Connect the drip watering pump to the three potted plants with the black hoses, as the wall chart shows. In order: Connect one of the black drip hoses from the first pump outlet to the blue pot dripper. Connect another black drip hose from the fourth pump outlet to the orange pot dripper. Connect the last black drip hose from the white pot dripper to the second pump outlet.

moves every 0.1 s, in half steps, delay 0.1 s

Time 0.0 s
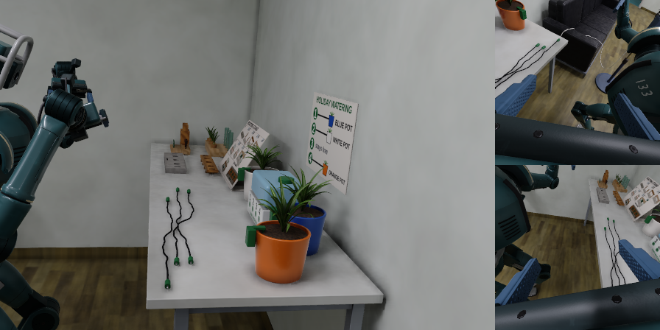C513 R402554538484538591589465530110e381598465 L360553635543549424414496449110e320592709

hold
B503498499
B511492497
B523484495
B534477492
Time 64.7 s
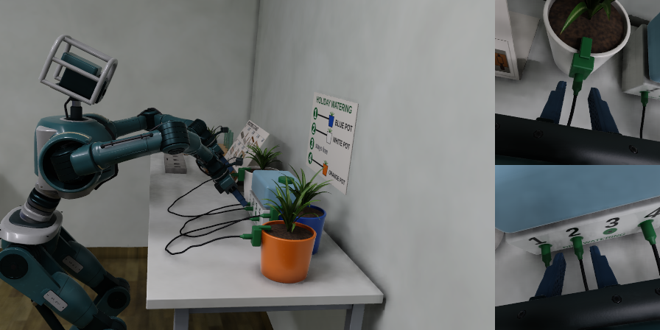C513 R507629658566574513519500402040e451561584 L490613713567574513518501402037e398576756

R445420488 L445420488e471466510
R449418489 L447418489e474470507
R458422490 L455424492500502500500e479472503
R468436492 L466436493e484474501
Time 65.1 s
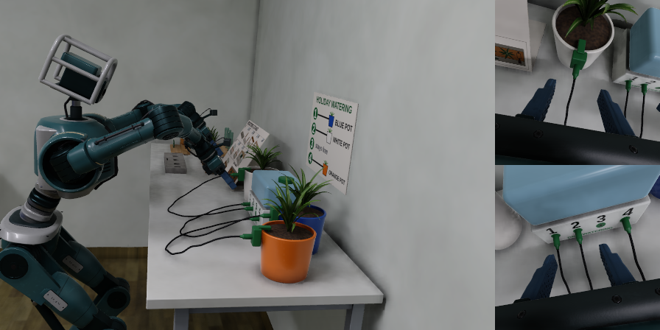C513 R496612655566574513519500402060e446550578 L479595711567573513518500402059e392569758

R483464496 L482464495e493482498
R494488500500498500500 L494488497
hold
R500500500500500500500 L501500501
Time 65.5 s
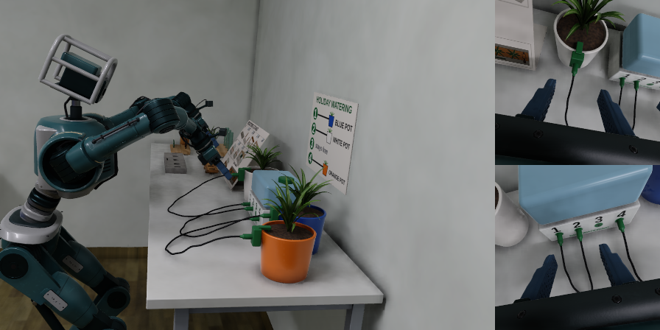C513 R492605655565574513520500402060e444545576 L475589711567573512518500402059e390565759

R500500500
hold
hold
hold
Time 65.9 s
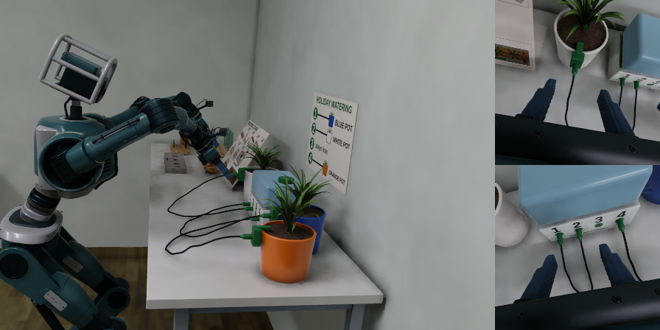C513 R492605655565574513519500402060e444545576 L475589711567573512518500402059e390565759

hold
hold
hold
hold
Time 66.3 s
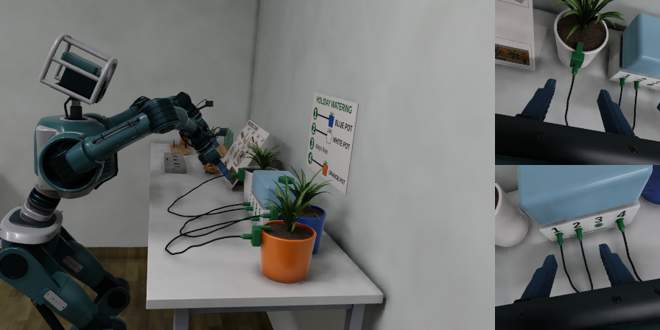C513 R492605655565574513519500402060e444545576 L476589711567573512518500402059e390565759

done
